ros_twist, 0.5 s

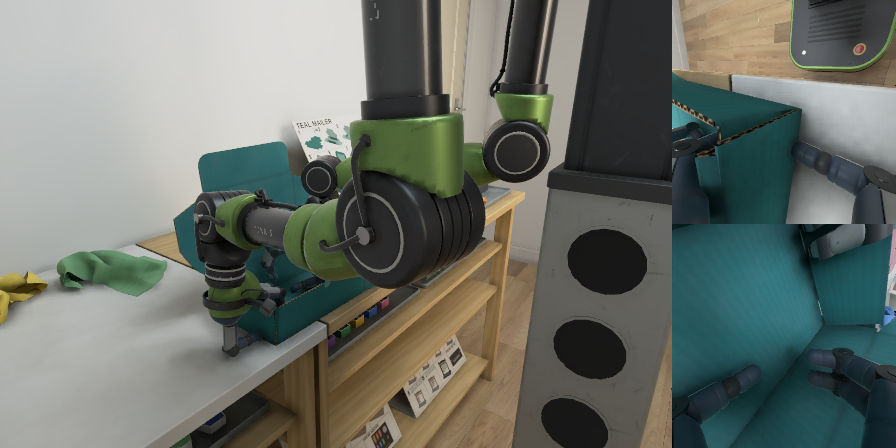R 435 -10 25, 32 60 -74, 34 65 68, 42, tips 0 -30 129, 12 29 131, -12 29 131. L 355 110 6, -1 -54 -84, 3 84 -54, 20, tips 0 15 126, 12 -22 130, -12 -22 130. Base. Camera -161 576 436, 58 -75 -32, -79 -61 -1

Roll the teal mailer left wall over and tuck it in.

right_twist: {linear: {x: 0.000, y: 0.000, z: 0.000}, angular: {x: 0.00, y: 0.00, z: 0.00}}
right_gripper: {position: 0.059}
right_thumb: {thumb_x: 0.000, thumb_y: 0.000, thumb_z: 0.000}
right_index: {index_x: 0.000, index_y: 0.000, index_z: 0.000}
right_middle: {middle_x: 0.000, middle_y: 0.000, middle_z: 0.000}
left_twist: {linear: {x: 0.000, y: 0.004, z: -0.012}, angular: {x: 0.23, y: 0.00, z: 0.00}}
left_gripper: {position: 0.016}
left_thumb: {thumb_x: 0.000, thumb_y: 0.000, thumb_z: 0.000}
left_index: {index_x: 0.000, index_y: 0.000, index_z: 0.000}
left_middle: {middle_x: 0.000, middle_y: 0.000, middle_z: 0.000}
cmd_vel: {linear: {x: 0.000, y: 0.000}, angular: {z: 0.000}}
